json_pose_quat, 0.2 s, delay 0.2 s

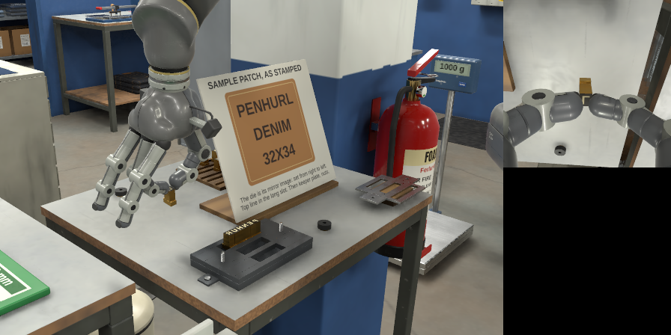R 649 -40 97, 8 -11 -99, 60 80 -4, 5, tips 0 -16 158, 30 106 170, 0 12 161, -30 107 170. Base. Camera 418 760 446, 11 -93 -35, -99 -12 1
{"arm": {"position": [0.649, -0.040, 0.097], "rotation": [0.054, 0.312, 0.948, -0.040], "gripper": 0.005, "thumb": [0.000, -0.016, 0.158], "index": [0.030, 0.106, 0.170], "middle": [0.000, 0.012, 0.161], "ring": [-0.030, 0.107, 0.170]}, "base": [0.000, 0.000, 0.000]}

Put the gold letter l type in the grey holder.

{"arm": {"position": [0.571, 0.000, 0.094], "rotation": [0.059, 0.309, 0.948, -0.046], "gripper": 0.000, "thumb": [0.000, -0.014, 0.156], "index": [0.030, 0.107, 0.170], "middle": [0.000, 0.008, 0.159], "ring": [-0.030, 0.107, 0.169]}}
